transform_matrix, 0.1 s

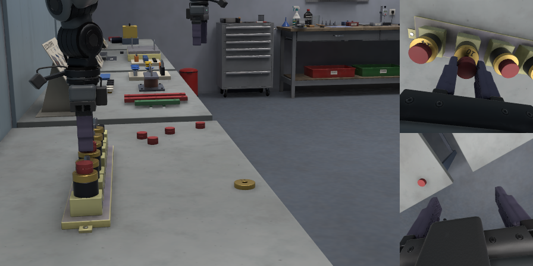R 348 -535 272, 0 0 -100, 0 -100 0, 94. L 387 434 133, 0 0 -100, 34 -94 0, 31. Base. Camera -71 1508 415, 20 -95 -22, -98 -20 -1
right matrix: 1.000 0.000 0.000 0.348 0.000 -1.000 0.000 -0.535 0.000 0.000 -1.000 0.272; gripper: 0.094
left matrix: 0.942 0.336 0.000 0.387 0.336 -0.942 0.000 0.434 0.000 0.000 -1.000 0.133; gripper: 0.031
base: 0.000 0.000 0.000

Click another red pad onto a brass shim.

left matrix: 0.942 0.336 0.000 0.388 0.336 -0.942 0.000 0.434 0.000 0.000 -1.000 0.126; gripper: 0.000
